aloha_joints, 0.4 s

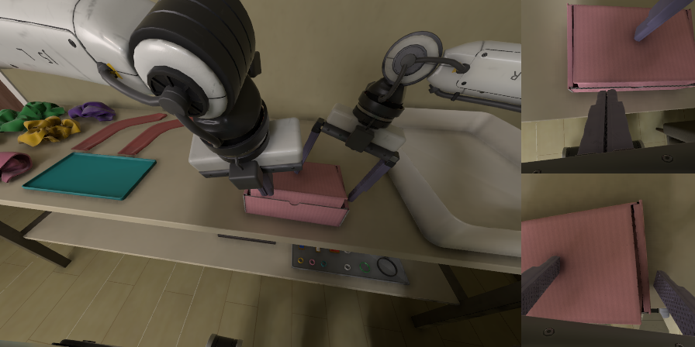R joints 109 34 -99 94 -67 80 -103, 473 -95 83, 0 23 -97, -32 -92 -21, 128. L joints 120 29 -92 126 -86 80 -75, 385 35 132, 40 -14 -90, 7 -98 18, 1. Torso joints 195. Base. Head 9 43. Camera 151 12 390, 72 11 -68, 15 -99 0
[2.101, 0.500, -1.603, 2.196, -1.495, 1.390, -1.309, 0.01, 1.901, 0.601, -1.722, 1.646, -1.174, 1.397, -1.796, 1.00, 0.195, 0.000, 0.000, 0.000, 0.151, 0.752]

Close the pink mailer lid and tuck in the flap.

[2.047, 0.829, -1.680, 2.296, -1.785, 1.303, -1.054, 0.23, 1.865, 0.600, -1.743, 1.661, -1.208, 1.366, -1.796, 1.00, 0.195, 0.000, 0.000, 0.000, 0.150, 0.752]
